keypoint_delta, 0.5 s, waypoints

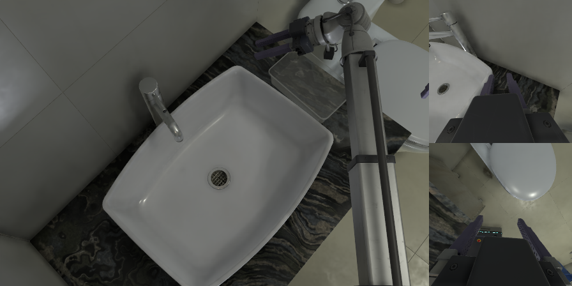R 570 1018 507, 0 100 0, 100 0 4, 80. L 78 907 586, -84 53 5, 11 8 99, 28. Camera 1862, -4 94 34, 100 4 0

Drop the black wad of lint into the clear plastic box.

R500500500 L481500521493499474505498474
